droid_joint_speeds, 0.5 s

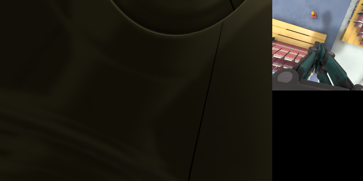R joints 130 11 28 82 -33 -59 -28, 860 -108 905, -1 0 -100, 85 -53 -1, 1. Torso joints 505. Camera 232 -288 1229, 83 18 -53, 25 -97 6

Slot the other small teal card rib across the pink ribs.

[-0.09, 0.00, -0.01, 0.01, -0.05, 0.09, 0.03, 1.00, 0.000]
